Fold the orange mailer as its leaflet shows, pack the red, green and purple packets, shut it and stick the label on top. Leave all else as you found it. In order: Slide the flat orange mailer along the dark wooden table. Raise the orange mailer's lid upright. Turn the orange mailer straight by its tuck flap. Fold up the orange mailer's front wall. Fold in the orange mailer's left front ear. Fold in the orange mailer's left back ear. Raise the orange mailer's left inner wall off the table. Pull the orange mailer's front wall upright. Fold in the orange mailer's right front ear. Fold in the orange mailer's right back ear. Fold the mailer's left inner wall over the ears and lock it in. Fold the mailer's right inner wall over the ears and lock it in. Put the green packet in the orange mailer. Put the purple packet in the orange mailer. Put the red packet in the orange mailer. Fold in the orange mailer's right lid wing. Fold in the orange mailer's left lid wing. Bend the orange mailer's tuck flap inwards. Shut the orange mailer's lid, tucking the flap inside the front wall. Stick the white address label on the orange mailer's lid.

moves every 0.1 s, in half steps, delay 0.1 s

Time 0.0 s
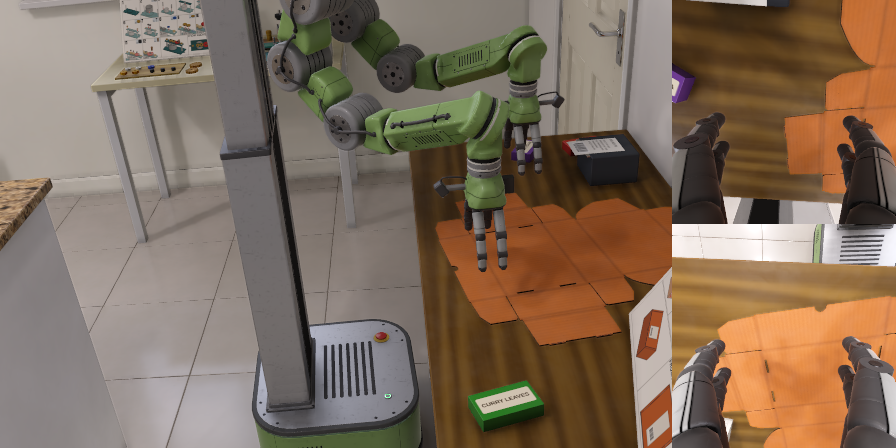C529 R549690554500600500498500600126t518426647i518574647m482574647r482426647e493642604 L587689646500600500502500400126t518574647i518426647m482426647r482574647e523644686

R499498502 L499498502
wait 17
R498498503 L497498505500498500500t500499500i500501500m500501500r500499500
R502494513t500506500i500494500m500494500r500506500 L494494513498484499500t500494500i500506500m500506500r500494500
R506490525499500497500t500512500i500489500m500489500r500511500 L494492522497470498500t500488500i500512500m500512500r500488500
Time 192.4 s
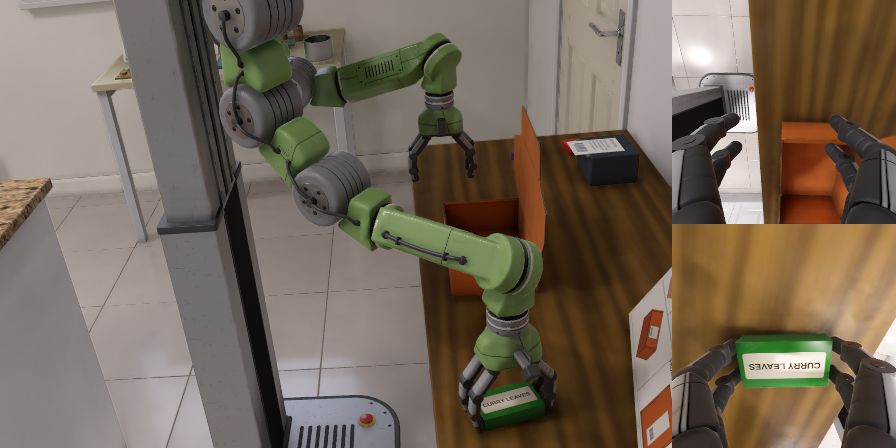C529 R543709467500600500403500476096t519445648i518556648m482556648r482445647e483634514 L538680617500600500600500494100t519558647i518442647m482442647r482558647e462628631

hold
Rm500489501
hold
R497494501
R497472501
R499442502
R499414502
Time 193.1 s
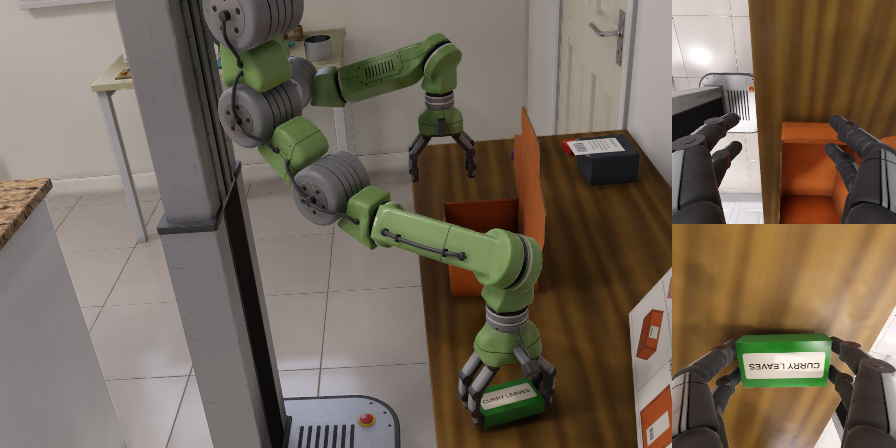C529 R543704467501600500403500476095t518445647i518555648m482556648r482445647e482633515 L538681617500600500600500494100t519558647i518442647m482442647r482558647e462628631

R498404503
R496420514500504500500
R497446531502510501500
R496466561502512501500
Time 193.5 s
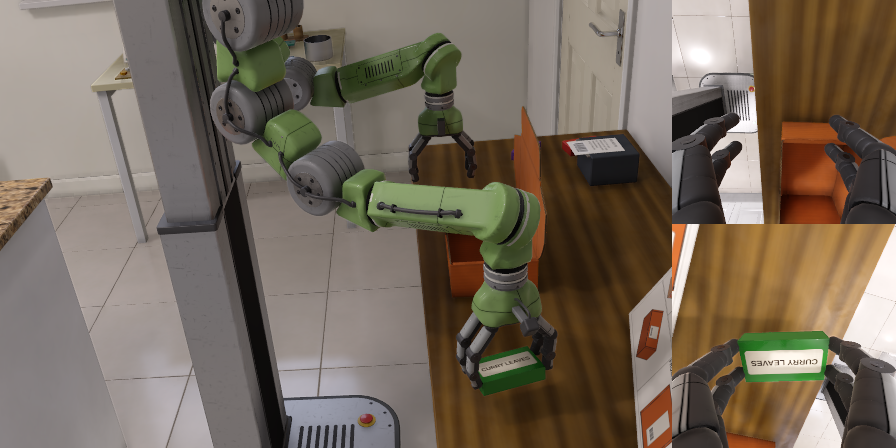C529 R543689469501600499403501477095t518445647i518555648m482556648r482445647e481630516 L538680617500600500600500494100t519558647i518442647m482442647r482558647e462628631

R494474586502512501500
R494478606500512500500
R493482611500512500500
R494488613502510501500
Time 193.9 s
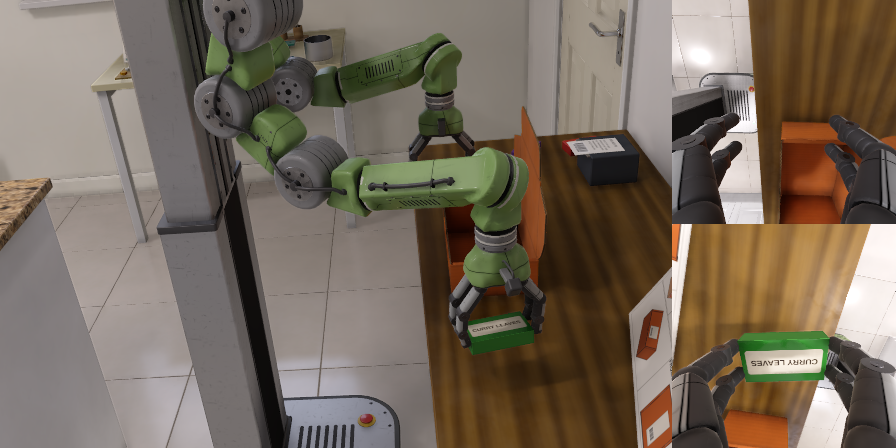C529 R542684489501600499401501487095t518445647i518555648m482556648r482445647e473630525 L538681617500600500600500494100t519558647i518442647m482442647r482558647e462628631

R494490613502510501500
R495494612502510501500
R495496612503510499500
R502498611503510499500
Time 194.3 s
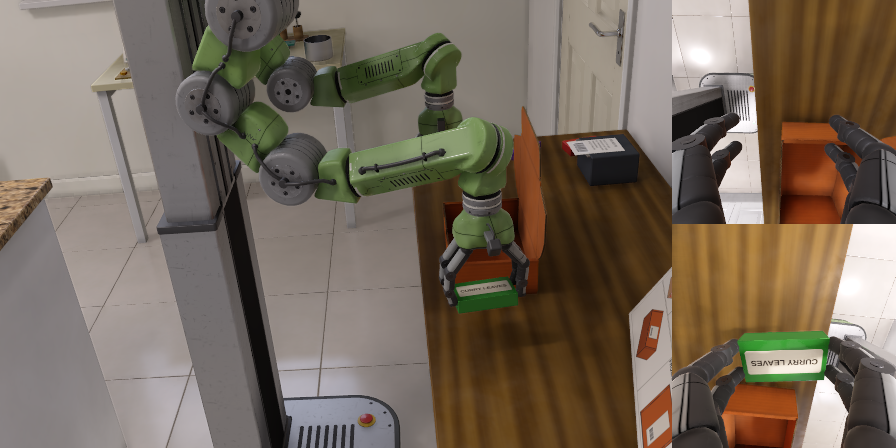C529 R541682512501600499400501494095t518445647i518555648m482556648r482445647e466631530 L538681617500600500600500494100t519558647i518442647m482442647r482558647e462628631

R508500610503512499500
R523502608502514501500
R536506606502514501500e537502509
R540506607503510499500e544500513
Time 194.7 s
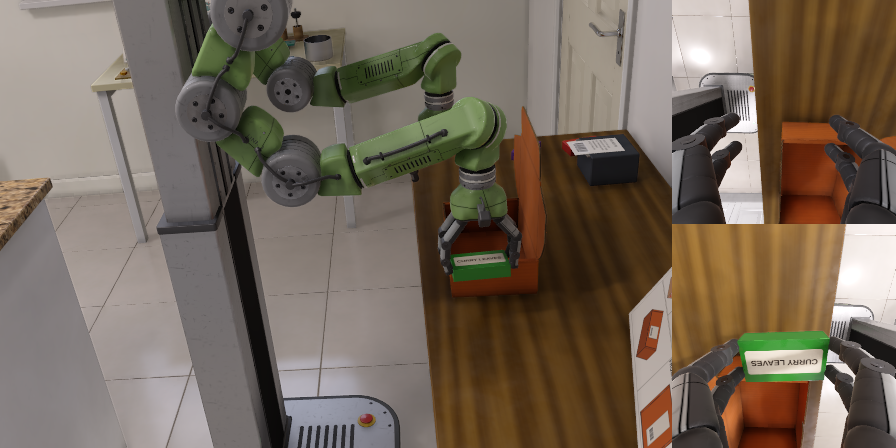C529 R545683534500600499400500503095t518445647i518555648m482556648r482445647e469632532 L538680618500600500600500494100t519558647i518442647m482442647r482558647e462628631

R533506607503508499500
R524504611
R517502611
R513504609
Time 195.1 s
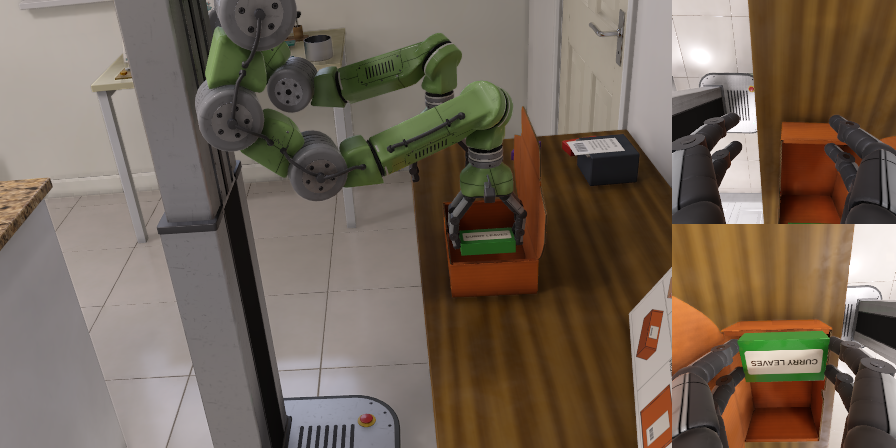C529 R551684557500600499400500507095t518445647i518555648m482556648r482445647e477632536 L538681618500600500600500494100t519558647i518442647m482442647r482558647e462628631

R514508600
R515530582
R515554560
R511572532
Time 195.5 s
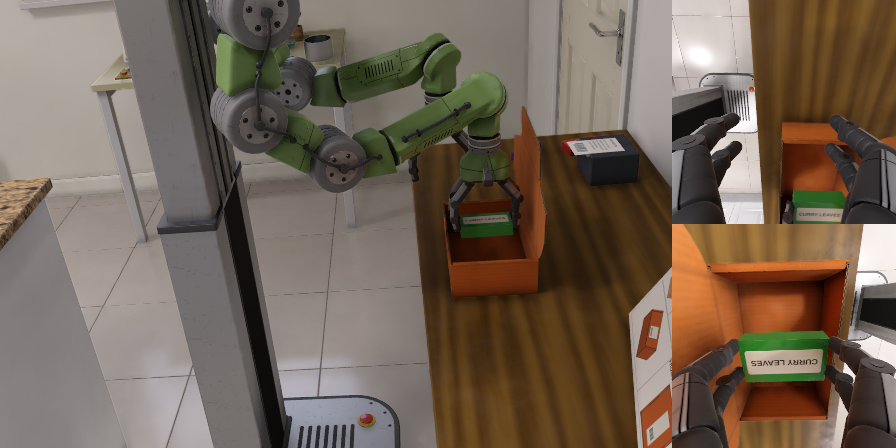C529 R554690574500600499400500507095t518445647i518555648m482556648r482445647e484634542 L538681618500600500600500494100t519558647i518442647m482442647r482558647e462628631

R507578511
R503572499
R499558497
R499542497
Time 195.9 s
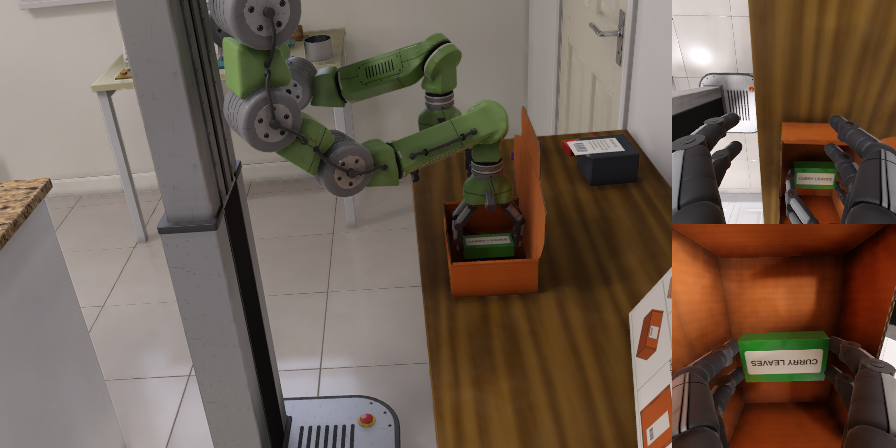C529 R555703576500600499400500507095t518445647i518555648m482556648r482445647e485636543 L538681618500600500600500494100t519558647i518442647m482442647r482558647e462628631

R500530500
R500516500
hold
hold
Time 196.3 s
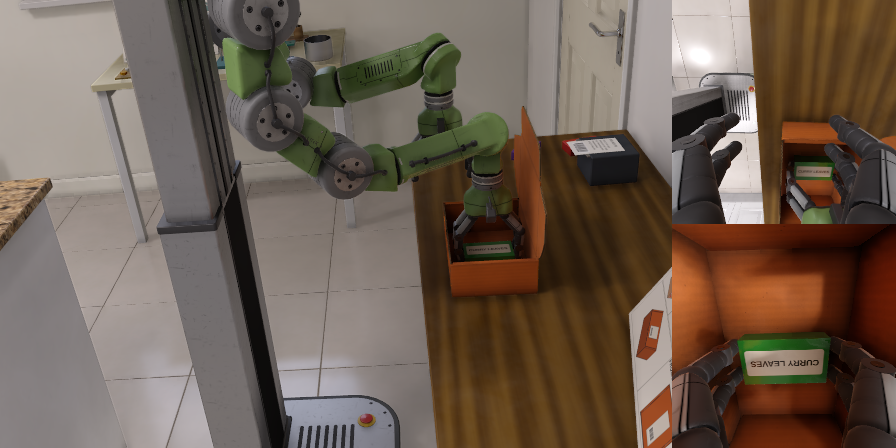C529 R555707575501600500400501507095t519445647i518556647m482556647r482445647e485637543 L537680618500600500600500494100t519558647i518442647m482442647r482558647e462628631

R500500500
hold
hold
hold
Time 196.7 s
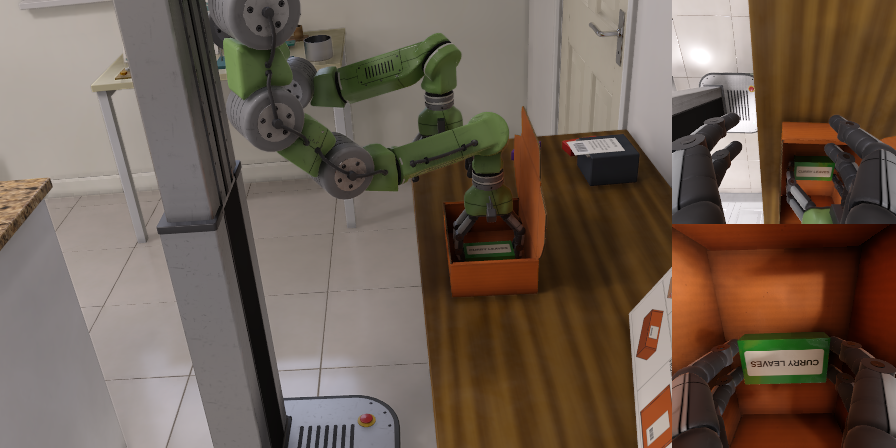C529 R555707576500600500400500507095t519445647i518556647m482556647r482445647e485637543 L538681618500600500600500494100t519558647i518442647m482442647r482558647e462629631

hold
R498498499
hold
hold
hold
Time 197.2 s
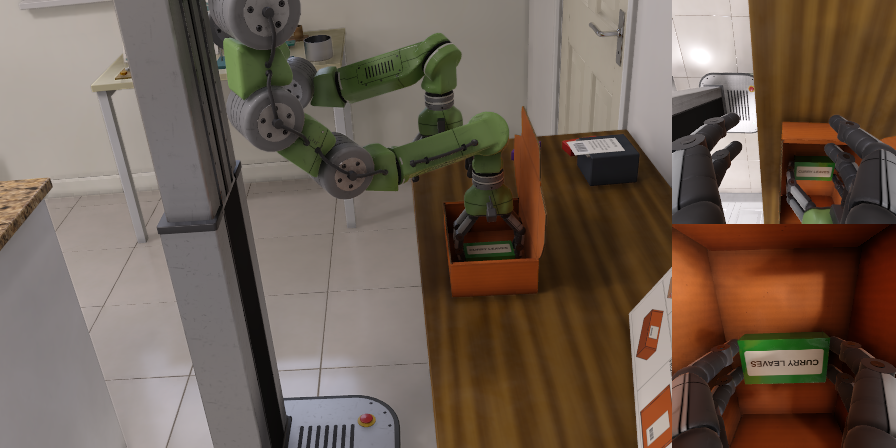C529 R555707576500600500400500507095t519445647i518555647m482556647r482445647e485637543 L538681618500600500600500494100t519558647i518442647m482442647r482558647e462628631

Rt500505501i500492501m500492501r500508501
Rt500502500i500497500m500497500r500503500
Rt500499500i500501500m500501500r500499500
Rt500499500i500501500m500501500r500499500
Rt500498500i500502500m500502500r500498500
Rt500498500i500502500m500502500r500498500
Rt500496500i500504500m500504500r500496500
Rt500496500i500503500m500503500r500497500
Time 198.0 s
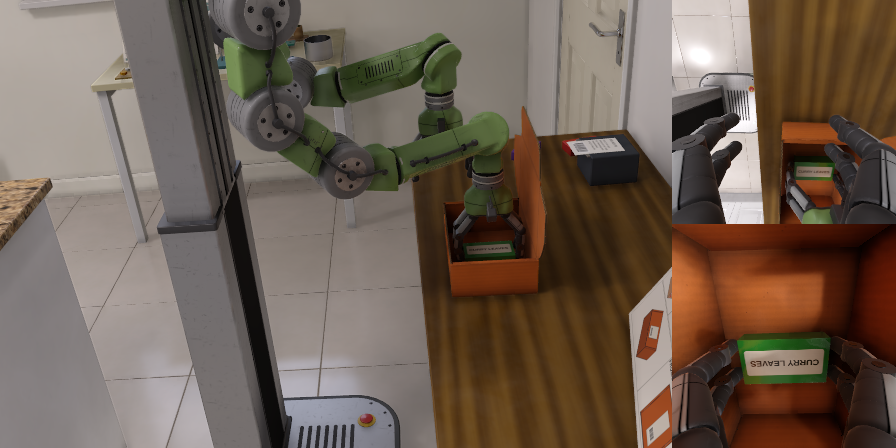C529 R555707576500600500400501507101t519442647i518558647m482559647r482442647e485637543 L538681618500600500600500494100t519558647i518442647m482442647r482558647e462628631

Rr500497500
hold
Ri500501499m500501499r500498499
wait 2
Ri500501500
